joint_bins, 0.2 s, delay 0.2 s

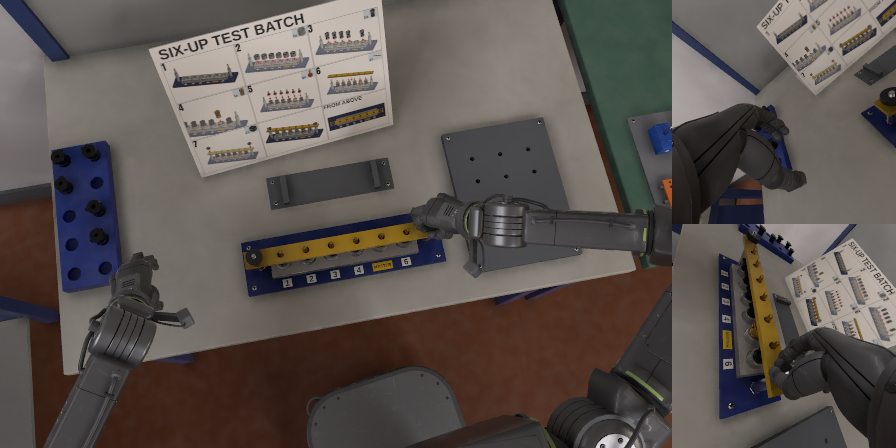R joints 104 61 -122 125 64 -39 35, 451 -161 92, -2 -1 -100, 75 66 -3, 9, tips 23 37 99, 20 53 104, 9 65 106, -9 36 48, -18 35 43. L joints 108 81 -105 122 68 -63 46, 482 333 186, 0 0 -100, -100 0 0, 52, tips 12 -7 104, 20 -71 105, 5 -72 105, -9 -34 55, -18 -33 50. Torso joints 748. Base. Camera 246 88 1170, 24 -7 -97, -30 -95 0

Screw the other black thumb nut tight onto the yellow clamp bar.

122 125 137 119 160 118 78 165 126 127 128 128 128 129 128 126 128 128 127 128 129 127 130 128 130 128 129 128 128 127 166 128 128 128 128 128 128 128 128 128 128 128 128 128 128 128 128 128 128 128
